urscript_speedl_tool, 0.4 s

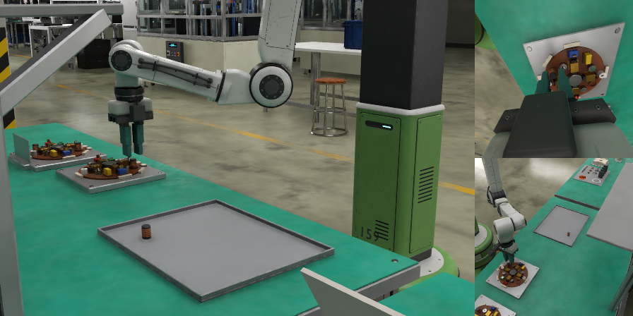R -257 342 1416, 0 100 0, -80 0 -60, 19. Base. Camera 411, 0 25 97, 100 1 0

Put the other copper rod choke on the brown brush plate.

speedl(in_tool([0.184, 0.085, -0.047, 0.00, 0.00, 0.00]), a=5)
rq_move(184)
set_base([0.000, 0.000, 0.000])
